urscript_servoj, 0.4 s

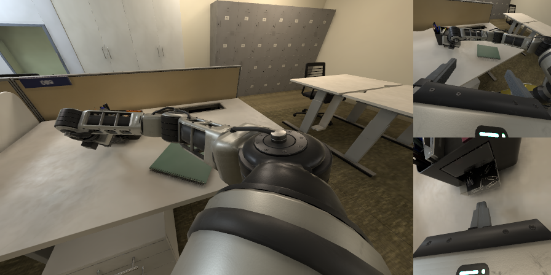R joints 74 28 -69 63 -143 84 99, 659 -296 39, 44 -39 -81, -86 -43 -26, 0. L joints 63 40 -25 110 -66 78 -22, 398 74 308, 3 -92 -38, -100 -3 -2, 110. Torso joints 375. Camera 80 -79 395, 37 -73 -58, -89 -45 0
servoj([1.2864, 0.4934, -1.2006, 1.0982, -2.4995, 1.4685, 1.7318]) # right
rq_move(255) # right
servoj([1.1071, 0.7012, -0.4375, 1.9245, -1.1558, 1.3636, -0.3861]) # left
rq_move(0) # left
set_torso([0.375])

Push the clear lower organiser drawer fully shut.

servoj([1.2760, 0.4952, -1.1993, 1.0894, -2.5038, 1.4488, 1.7300]) # right
